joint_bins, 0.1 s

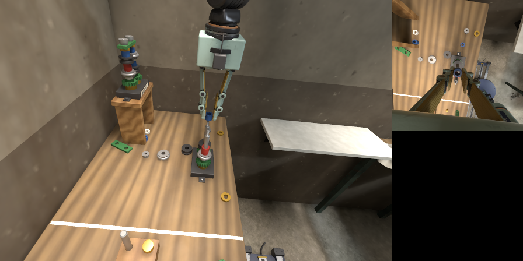R joints -13 29 105 0 46 42, 736 167 241, 0 0 -100, -48 -88 0, 25. Torso joints 143. Base. Camera 301 462 566, 68 -39 -62, -44 -89 8

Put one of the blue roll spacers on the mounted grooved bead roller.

128 129 128 128 127 128 21 128 128 128 128
